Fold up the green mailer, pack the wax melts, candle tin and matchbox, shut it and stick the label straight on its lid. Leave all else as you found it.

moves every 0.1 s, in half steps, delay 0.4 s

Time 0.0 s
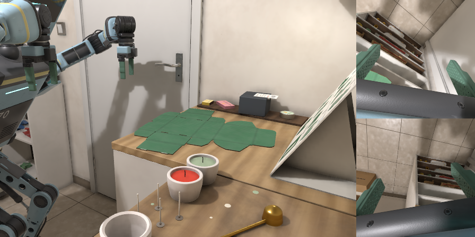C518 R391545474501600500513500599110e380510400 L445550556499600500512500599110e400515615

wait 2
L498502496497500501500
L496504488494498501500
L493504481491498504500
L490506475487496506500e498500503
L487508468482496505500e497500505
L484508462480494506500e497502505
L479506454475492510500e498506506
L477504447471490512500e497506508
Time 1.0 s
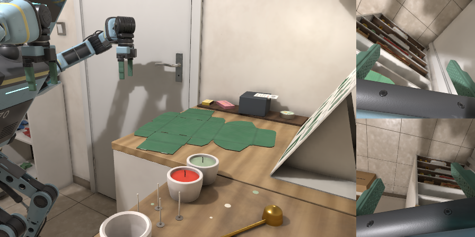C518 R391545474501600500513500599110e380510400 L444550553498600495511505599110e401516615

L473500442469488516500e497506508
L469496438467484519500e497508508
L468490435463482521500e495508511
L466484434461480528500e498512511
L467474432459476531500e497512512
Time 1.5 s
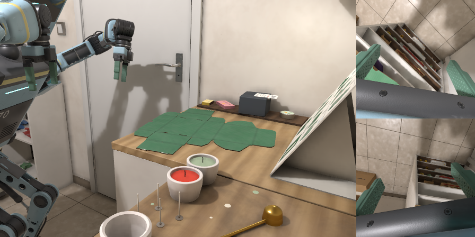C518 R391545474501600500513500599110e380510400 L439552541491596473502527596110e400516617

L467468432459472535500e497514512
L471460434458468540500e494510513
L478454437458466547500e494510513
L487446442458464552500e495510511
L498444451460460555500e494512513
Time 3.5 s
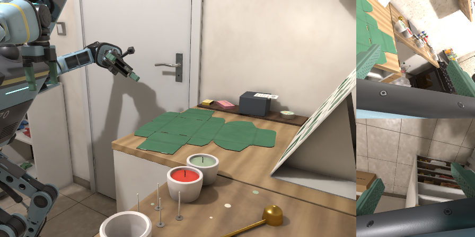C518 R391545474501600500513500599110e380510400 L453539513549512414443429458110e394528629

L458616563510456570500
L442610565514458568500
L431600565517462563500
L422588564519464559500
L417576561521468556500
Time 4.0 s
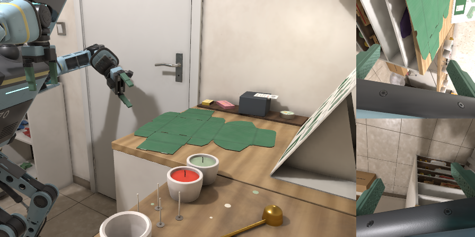C518 R391545474501600500513500599110e380510400 L453566527560550437516416449110e391531633

L415564560522472552500
L414552557522474547500
L416540554523478543500
L422530548523482538500
L427522544522484533500
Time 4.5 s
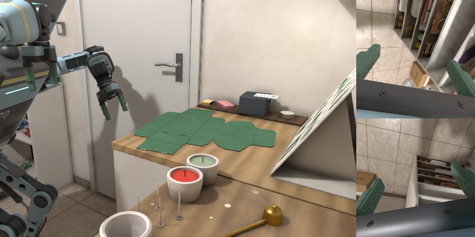C518 R391545474501600500513500599110e380510400 L431593546534589469578455456110e389533635

L435516539520486529500
L445510534517490525500
L454506528515492521500
L462502523514494516500
L472500518510496511500
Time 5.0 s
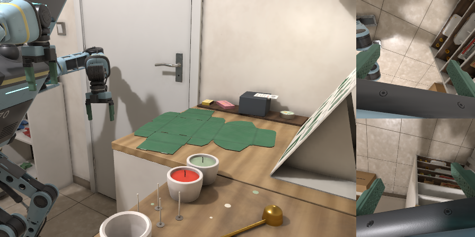C518 R391545474501600500513500599110e380510400 L410602559503600492595494468110e387535637

L484500511505498508500
L492500505502500504500
L496500502
hold
hold
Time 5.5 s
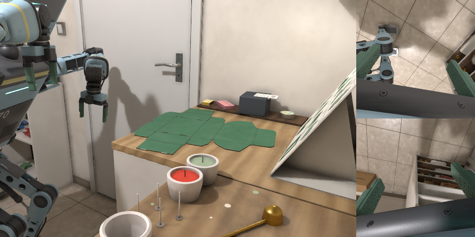C518 R391545474501600500513500599110e380510400 L399603566488599503596512475110e386536638

hold
R499500502502500501500
R496502510505502503500
R493502519507504507500
R486502529513504513500e506502506
R480502542519506519500e506502506
R477500552523510524500e508506505
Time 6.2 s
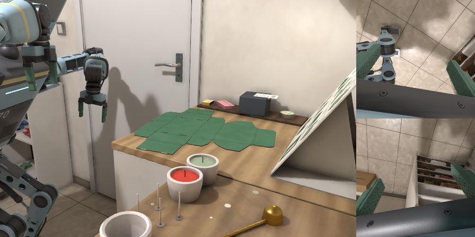C518 R391545474501600500513499599110e380510400 L398603566487599503596514475110e386536638

R473494561527514529500e512510507
R470488571531518534500e514512509
R469478580533520537500e515514510
R470468585536524544500e518516513
R474456590536530551500e519518512
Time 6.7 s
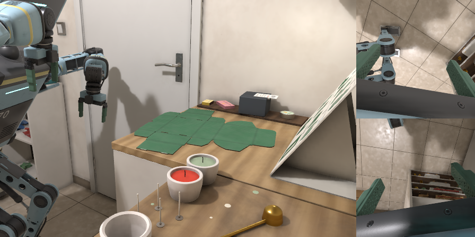C518 R386545484487598514519488598110e382511401 L398603566487599503596513474110e386536638

R484444592537534557500e518518513 Le503506499
R496432592537538561500e518518516
R512424590535540565500e520522517 L500502500
R530418588532544570500e522526518
R551418580530546576500e520524517
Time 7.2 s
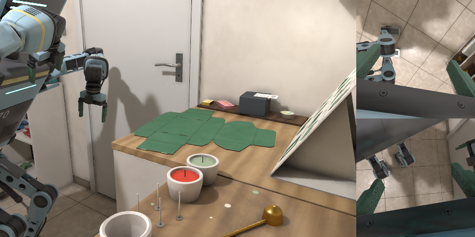C518 R378538505460578547546473584110e386514405 L398603566487599503596513474110e386536638

R571422571528548579500e520526520
R591430562524548579500e520528520
R608444554520548581500e518528516 L500500500
R620460543517548582500e517526518
R626480532515548581500e518528521
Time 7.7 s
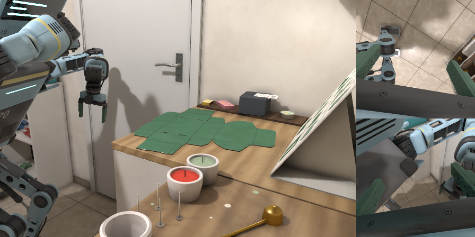C518 R383518528451529582585494553110e391519410 L398603566487599503596513474110e386536638

R630498523514546580500e515528517
R627518516510544577500
R619536507505540574500
R609550500504538569500
R598556495503536563500
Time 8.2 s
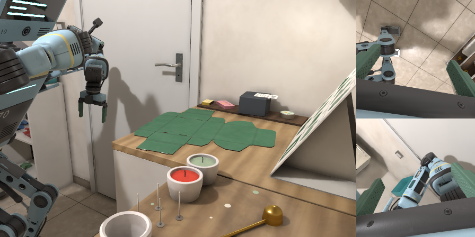C518 R411505542486489598582554518110e396526415 L398603566487599503596513474110e386536638

R583560493501532558500
R568562493500528552500e507516511
R555560492498524544500e506520509
R544554490498520537500
R530544490498516529500
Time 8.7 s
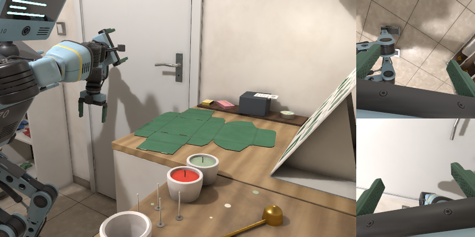C518 R442514544530489595534594500110e399532419 L398603566487599503596514474110e386536638

R520536494498512522500
R512522496499508513500
R506510499500504507500
hold
R500498500
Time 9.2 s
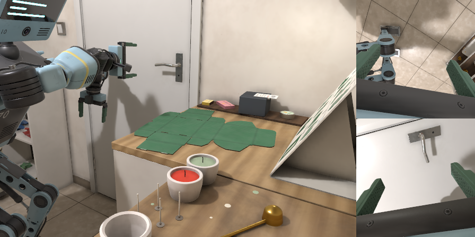C518 R456529542550506586495600496110e401535422 L398603566487599503596513474110e386536638

hold
hold
R510526495498508515500
R521556490495516530500
R526580486494524543500
R525594483493528552500
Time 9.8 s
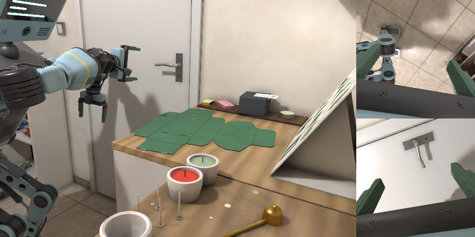C518 R457532542553510584488599496110e401536423 L398603566487599503596513474110e386536638

R518602478492530557500
R510604473491530556500
R498604470488528556500
R487602468486528555500
R475600465485528554500e502506511
